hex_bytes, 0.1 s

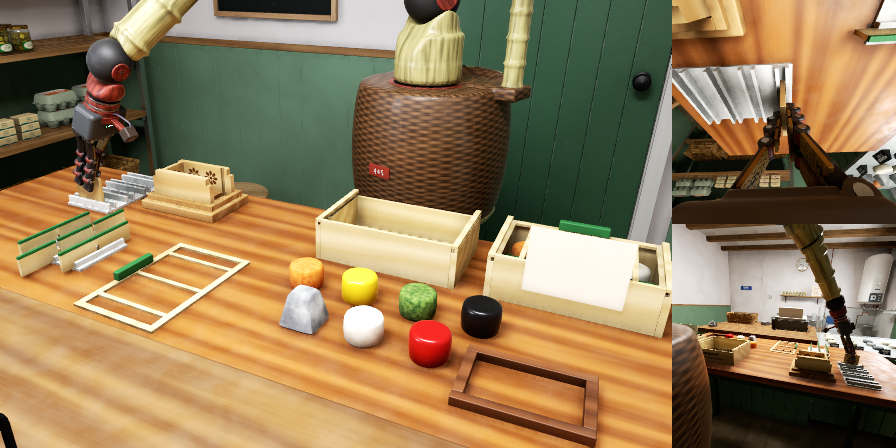R -527 406 1143, -38 90 19, -44 1 -90, 7. Base. Camera 472, 0 41 91, 100 0 0

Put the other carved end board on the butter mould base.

7F07FA7DF800800800FFF800800800
